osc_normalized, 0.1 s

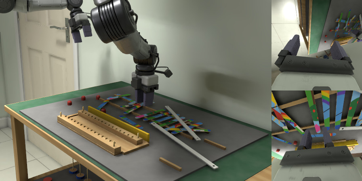R 287 -214 75, 0 0 -100, 24 -97 0, 34. L 223 330 236, 10 -38 -92, 22 -89 40, 94. Base. Camera -268 -1322 492, 41 87 -29, 91 -42 1

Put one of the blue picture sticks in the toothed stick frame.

[0.020, 0.004, -0.020, 0.000, 0.000, 0.000, 0.27, 0.000, 0.000, 0.000, 0.000, 0.000, 0.000, -1.00, 0.000, 0.000, 0.000]
